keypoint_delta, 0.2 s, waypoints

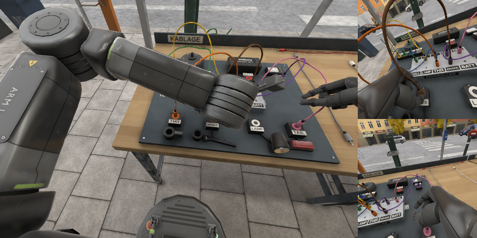R 350 290 266, -55 74 38, 56 -1 83, 2, tips 15 35 124, 16 59 125, 6 43 74, -10 40 66, -22 39 60. L 103 353 266, 22 97 7, 27 1 -96, 10, tips 15 -29 124, 16 -65 125, 6 -43 74, -10 -41 66, -22 -39 60. Base. Camera 419, -2 82 57, 100 2 0

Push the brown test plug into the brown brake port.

R499499500506503504501503496t500500500i500501500m500500500r500500500l501500500 L502500500499500505502500493t500496500i500504500m500500500r500500499l500500500 B500500500
